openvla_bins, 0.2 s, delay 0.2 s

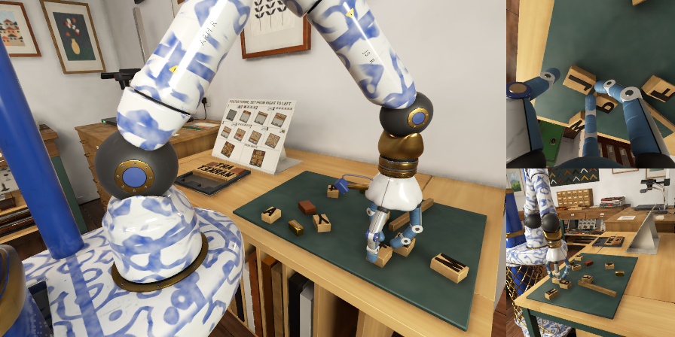R 267 144 486, 8 93 37, 75 -30 59, 44, tips 0 -58 146, 13 8 147, -14 8 146. Base. Camera 372, -7 -93 -36

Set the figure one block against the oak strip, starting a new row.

127 128 127 128 128 128 78 128 128 128 128 128 128 128 128 128 128 128 128
